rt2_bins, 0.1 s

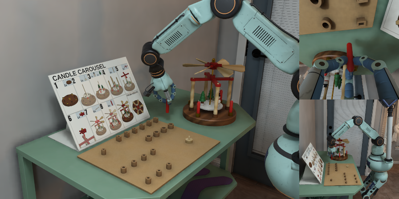R 524 15 926, -5 -45 -89, 80 -55 23, 18, tips 0 -11 146, 11 11 146, -21 12 146. Base. Camera -252 1140 1436, 58 -74 -35, -78 -62 2

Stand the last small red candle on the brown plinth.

0 132 116 124 128 128 108 250 128 128 128 128 128 128 128 128 128 128 128 128
